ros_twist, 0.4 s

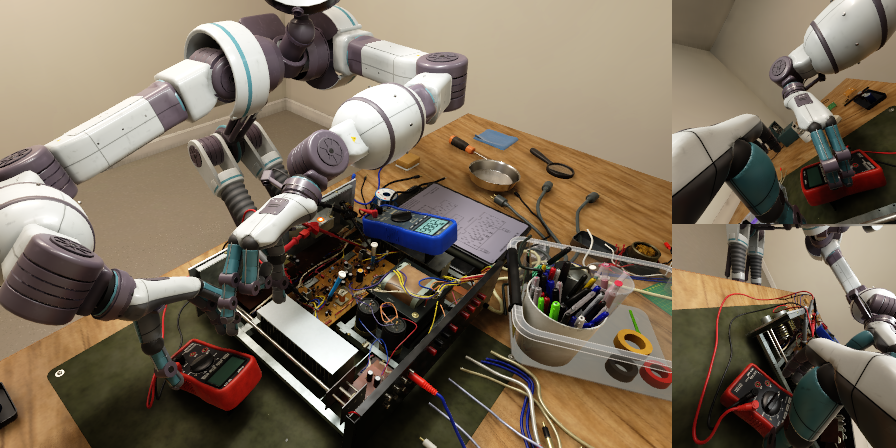R 617 -639 92, 44 11 -89, -25 97 -1, 91, tips 21 2 153, 30 113 155, 6 113 154. L 661 -559 174, 31 -40 -86, -15 87 -46, 72, tips 21 5 153, 21 -121 155, 9 -55 93. Camera 1038 -831 667, -52 61 -60, 74 67 5

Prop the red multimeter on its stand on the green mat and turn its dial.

right_twist: {linear: {x: -0.031, y: -0.022, z: 0.049}, angular: {x: -0.30, y: -0.07, z: 0.58}}
right_gripper: {position: 0.091}
right_thumb: {thumb_x: 0.000, thumb_y: 0.000, thumb_z: 0.000}
right_index: {index_x: 0.000, index_y: 0.000, index_z: 0.000}
right_middle: {middle_x: 0.000, middle_y: 0.000, middle_z: 0.000}
left_twist: {linear: {x: 0.011, y: -0.089, z: -0.072}, angular: {x: 0.02, y: 0.03, z: 0.02}}
left_gripper: {position: 0.072}
left_thumb: {thumb_x: 0.000, thumb_y: 0.000, thumb_z: 0.000}
left_index: {index_x: 0.000, index_y: 0.000, index_z: 0.000}
left_middle: {middle_x: 0.000, middle_y: 0.000, middle_z: 0.000}
